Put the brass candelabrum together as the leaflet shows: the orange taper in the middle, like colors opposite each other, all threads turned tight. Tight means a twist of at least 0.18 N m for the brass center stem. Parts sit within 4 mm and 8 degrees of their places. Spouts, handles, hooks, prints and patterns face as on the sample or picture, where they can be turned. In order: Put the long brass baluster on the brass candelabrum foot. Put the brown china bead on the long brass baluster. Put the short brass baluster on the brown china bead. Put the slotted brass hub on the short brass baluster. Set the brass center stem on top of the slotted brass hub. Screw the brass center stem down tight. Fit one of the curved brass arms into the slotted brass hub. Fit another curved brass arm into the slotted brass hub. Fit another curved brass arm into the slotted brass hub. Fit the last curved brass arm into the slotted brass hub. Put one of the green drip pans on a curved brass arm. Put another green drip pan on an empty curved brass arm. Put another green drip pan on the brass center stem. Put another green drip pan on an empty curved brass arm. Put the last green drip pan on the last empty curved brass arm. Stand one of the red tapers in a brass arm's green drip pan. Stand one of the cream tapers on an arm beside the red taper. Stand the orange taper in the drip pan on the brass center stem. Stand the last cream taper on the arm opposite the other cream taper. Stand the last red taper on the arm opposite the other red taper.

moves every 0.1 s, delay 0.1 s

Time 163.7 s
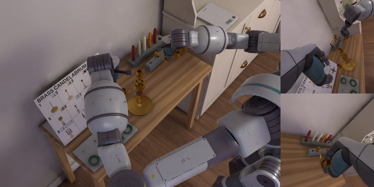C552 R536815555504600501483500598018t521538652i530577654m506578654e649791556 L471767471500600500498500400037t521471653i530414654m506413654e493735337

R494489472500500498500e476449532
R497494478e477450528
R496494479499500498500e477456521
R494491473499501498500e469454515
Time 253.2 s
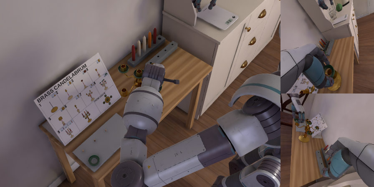C552 R584767598500600500401500485038t522529653i530587655m505587655e718707578 L519804495498600504494504400049t521482653i530413654m506413654e494760355

L500502502499501500500
L501503502498501499500
L501504502498500499500
L500505502
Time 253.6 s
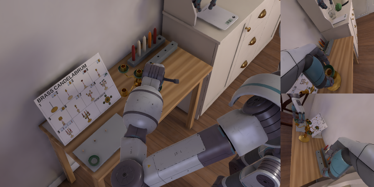C552 R584767598500600500401500485038t522529653i530587655m505587655e718707578 L519805495498600503493503400049t521482653i530413654m506413654e494761357

L500506501
L500506500
L500505500
L500505500
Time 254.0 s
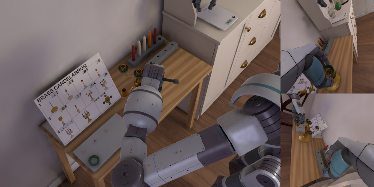C552 R584767598500600500401500485038t522529653i530587655m505587655e718707578 L519807496498600502493502400049t521482653i530413654m506413654e494762358

L500505500
L500506500
L500505501
L500505501
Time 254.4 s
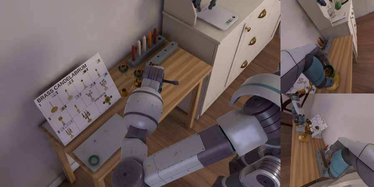C552 R584767598500600500401500485038t522529653i530587655m505587655e718707578 L519810496498600502493502400049t521482653i530413654m506413654e495763357

L500505500
L500505500
L500505500
L500505500
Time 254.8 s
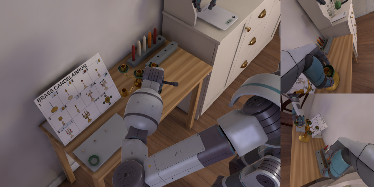C552 R584767598500600500401500485038t522529653i530587655m505587655e718707578 L519811496498600502493502400049t521482653i530413654m506413654e495764357

hold
hold
hold
Lt500494500i499503500m500502500
